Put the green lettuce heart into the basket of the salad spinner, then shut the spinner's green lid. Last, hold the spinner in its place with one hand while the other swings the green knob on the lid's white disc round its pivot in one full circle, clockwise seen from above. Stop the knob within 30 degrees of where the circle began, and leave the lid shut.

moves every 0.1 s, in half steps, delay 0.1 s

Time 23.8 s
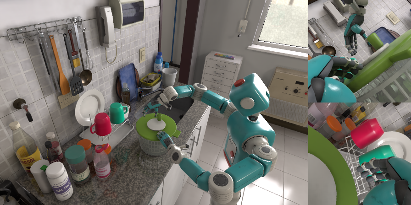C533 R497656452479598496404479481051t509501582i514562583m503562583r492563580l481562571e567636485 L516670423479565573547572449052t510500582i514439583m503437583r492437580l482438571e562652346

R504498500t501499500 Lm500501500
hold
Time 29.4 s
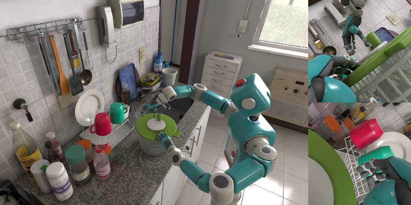C533 R496656452479598496404479481052t510500582i514562583m503562583r492563580l481562571e566636484 L516671422479564574546574450047t510490582i515435582m504431582r493430579l482434569e562654346

R514500502
R512498501
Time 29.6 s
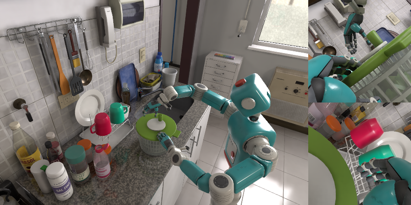C533 R498656452479598496404479481052t510500582i514562583m503562583r492563580l481562571e567636485 L516671422479564574546573450047t510490582i515435582m504431582r493430579l482434569e562654346

R510498502
R510500502
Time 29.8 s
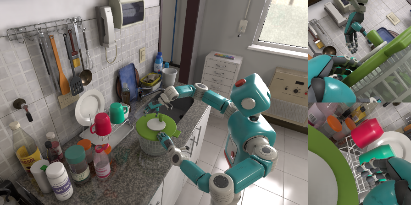C533 R499656452479598496404479481052t510500582i514562583m503562583r492563580l481562571e568636486 L516671422479564574546573450047t510490582i515435582m504431582r493430579l482434569e562654346

hold
Lr499505502
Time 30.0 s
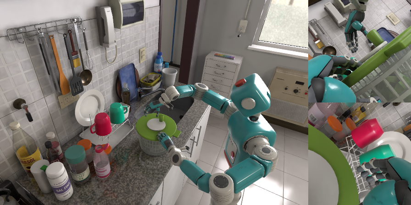C533 R499656452479598496404479482052t510500582i514562583m503562583r492563580l481562571e568636486 L516671422479564574546574450047t510490582i515435582m503431582r493430579l482434569e562654346

R503500501
hold
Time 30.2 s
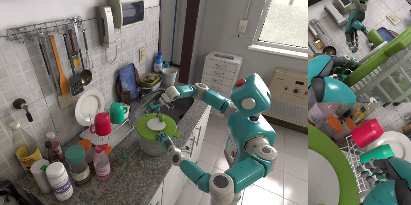C533 R500656452479598496404479482052t510500582i514562583m503562583r492563580l481562571e568636486 L516671422479564574546574450047t510490582i515435582m504431582r493430579l482434569e562654346

Lr499504501
hold
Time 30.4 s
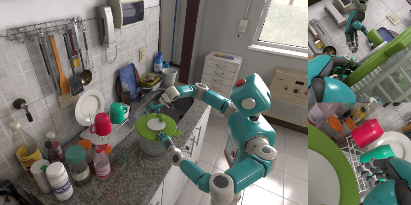C533 R500656452479598496404479481052t510500582i514562583m503562583r492563580l481562571e568636486 L516671422478564574546574450047t510490582i515435582m504431582r493430580l482434569e562654346

Lt501498500
hold
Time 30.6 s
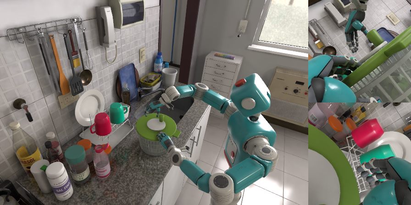C533 R500656452479598496404479481052t510500582i514562583m503562583r492563580l481562571e568636486 L516671422478564574546574450047t510490582i515435582m504431582r493430579l482434569e562654346

hold
R502500504
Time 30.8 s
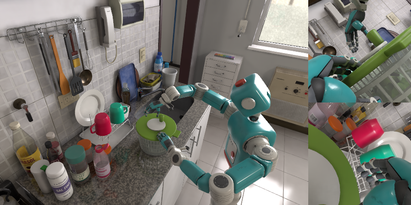C533 R500656452479598496404479481052t510500582i514562583m503562583r492563580l481562571e568636486 L516671422478564574546574450047t510490582i515435582m504431582r493430579l482434569e562654346

hold
R502500504
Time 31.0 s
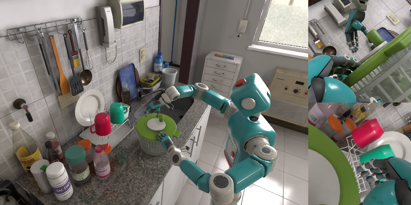C533 R500656452479598496404479481052t510500582i514562583m503562583r492563580l481562571e568636486 L516671422478564574546574450047t510490583i515435582m504431582r493430579l482434569e562654346

hold
hold
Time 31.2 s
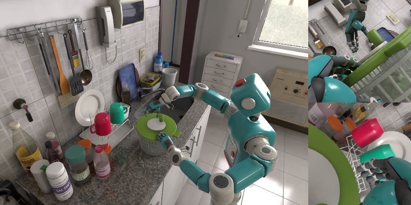C533 R500656452479598496404479481052t510500582i514562583m503562583r492563580l481562571e568636486 L516671422478564574546574450047t510490583i515435582m504431582r493430579l482434569e562654346

R501490502 L502498504t500499500i500505501m499504501r500502501
R501478502 L503486501t500499500i500501500m500500501r500500501
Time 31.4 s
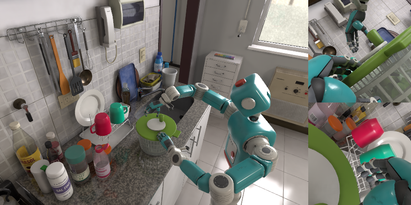C533 R500656452479598496404479482052t510500582i514562583m503562583r492563580l481562571e568636486 L516671422479564574546573450047t510490583i515435582m503431582r493430579l482434569e562653346

R504464503 L507472492t500502500i500497500m500497500r500497500l500498499
R508452503 L511458478t500504500i500493499m500493498r500494498l500497498
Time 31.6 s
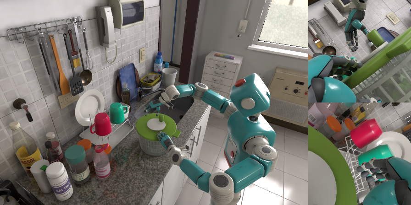C533 R499653453479598496404479482052t510500582i514562583m503562583r492563580l481562571e568635486 L516670422479565573547572449047t510491583i515437583m503433583r493431580l482434569e563651345

R518442504 L519450459t500505500i500496500m500496499r500497499
R525436505 L522452443t500510499i500503500m500502500r499502500l500501500
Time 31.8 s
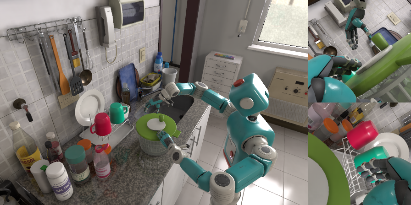C533 R499648453479598496404479482052t510500582i514562583m503562583r492563580l481562571e569633485 L517665420479565573547572449054t510493583i515431582m503428582r493427579l482432568e564646342

R531442507 L521458441m500507501r499507501l499503502
R531452508 L517466446i499504500m499508501r499508501
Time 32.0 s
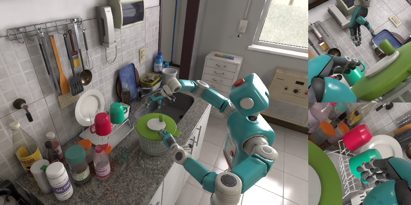C533 R502641454479598496404478482052t510500582i514562583m503562583r492563580l481562571e570630486 L519660413479565573547572449057t510498582i515434583m503429582r492429579l483434569e568641337

R530466509 L514474457
R525478509 L511482469t500501500
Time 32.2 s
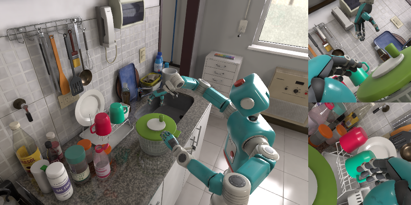C533 R505637455479598496404478482052t510500582i514562583m503562583r492563580l481562571e571629487 L520657408479565573547572449056t510501582i514436583m503435583r492434580l482435570e571637334

R516488505 L508490485m500501500r500501500
hold
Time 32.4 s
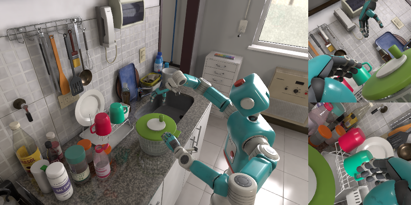C533 R507635456479598496404479482052t510500582i514562583m503562583r492563580l481562571e572629487 L521655405479565573547572449056t510502582i514436583m502436583r492435580l481435570e572636333

hold
L504500498
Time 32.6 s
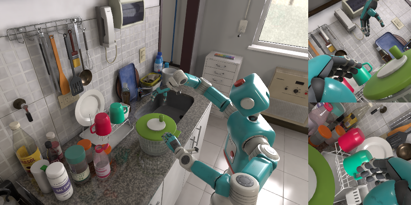C533 R507635456479598496404479482052t510500582i514562583m503562583r492563580l481562571e572629487 L521655405479565573547572449056t510502582i514436583m503436583r492435580l481435570e572635333

hold
hold
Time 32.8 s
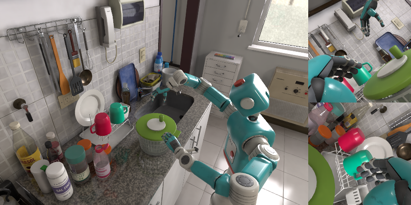C533 R507635456479598496404479482052t510500582i514562583m503562583r492563580l481562571e572629487 L521655405479565573547572449056t510502582i514436583m503436583r492435580l481435570e572635333

hold
hold
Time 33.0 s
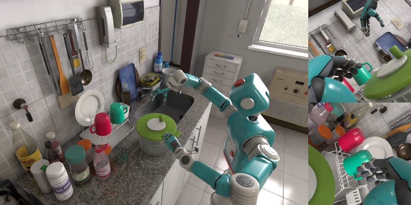C533 R507635456479598496404479482052t510500582i514562583m503562583r492563580l481562571e572629487 L521655405479565573547572449056t510502582i514436583m503436583r492435580l481435570e572635333

R504498498 L501498502
R504498495 L499498503
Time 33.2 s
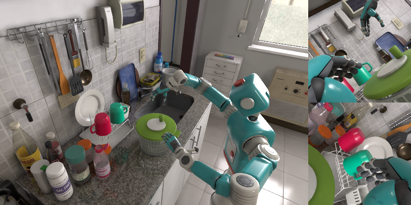C533 R507635456479598496404479482052t510500582i514562583m503562583r492563580l481562571e572629487 L521655405479565573547572449056t510502582i514436583m503436583r492435580l481435570e572635333

L501500502
hold
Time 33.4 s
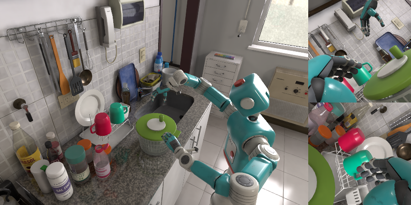C533 R508634456479598496404479482052t510500582i514562583m503562583r492563580l481562571e572629487 L521655405479565573547572449056t510502582i514436583m503436583r492435580l481435570e572635333

hold
hold
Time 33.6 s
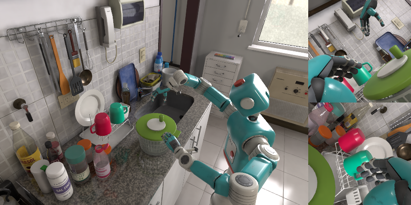C533 R508634456479598496404479482052t510500582i514562583m503562583r492563580l481562571e572629487 L521655405479565573547572449056t510502582i514436583m503436583r492435580l481435570e572636333

hold
hold
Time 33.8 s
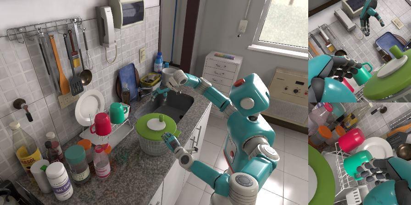C533 R508634456479598496404479482052t510500582i514562583m503562583r492563580l481562571e572629487 L521655405479565573547572449056t510502582i514436583m503436583r492435580l481435570e572636333

hold
hold
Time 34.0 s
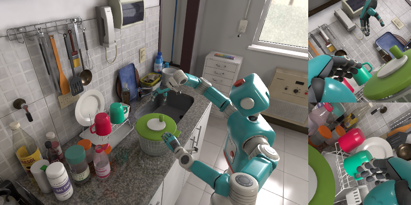C533 R508634456479598496404479482052t510500582i514562583m503562583r492563580l481562571e572629487 L521655405479565573547572449056t510502582i514436583m503436583r492435580l481435570e572636333

hold
hold
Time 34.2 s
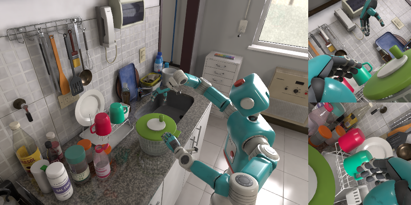C533 R508634456479598496404479482052t510500582i514562583m503562583r492563580l481562571e572629487 L521655405479565573547572449056t510502582i514436583m503436583r492435580l481435570e572636333

hold
hold
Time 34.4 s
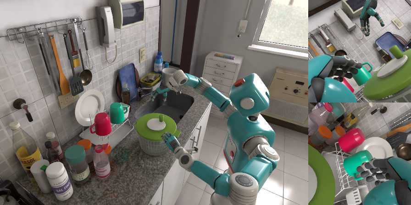C533 R508634456479598496404479482052t510500582i514562583m503562583r492563580l481562571e572629487 L521655405479565573547572449056t510502582i514436583m503436583r492435580l481435570e572636333

hold
hold
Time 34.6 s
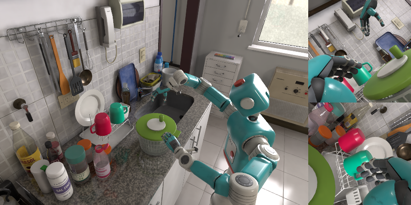C533 R508634456479598496404479482052t510500582i514562583m503562583r492563580l481562571e572629487 L521655405479565573547572449056t510502582i514436583m503436583r492435580l481435570e572636333

hold
hold
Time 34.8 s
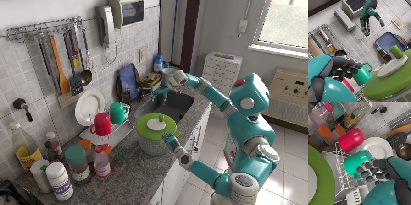C533 R508634456479598496404479482052t510500582i514562583m503562583r492563580l481562571e572629487 L521655405479565573547572449056t510502582i514436583m503436583r492435580l481435570e572636333

done
